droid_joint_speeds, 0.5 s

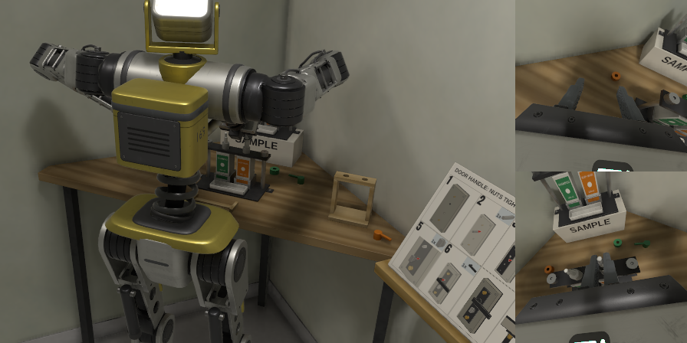R joints 91 11 -118 115 31 -87 -59, 453 -16 180, 77 -3 -64, -4 -100 0, 10. L joints 77 59 -123 133 0 -81 -66, 408 253 139, 77 18 -62, 23 -97 0, 60. Torso joints 475. Base. Camera -1036 -500 848, 85 26 -45, 31 -95 5

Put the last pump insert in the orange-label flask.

[-0.11, -0.03, -0.08, -0.09, -0.11, 0.04, 0.05, 0.77, 0.00, 0.00, 0.00, 0.00, 0.00, 0.00, 0.00, 0.46, 0.000, 0.000, 0.000, 0.000]
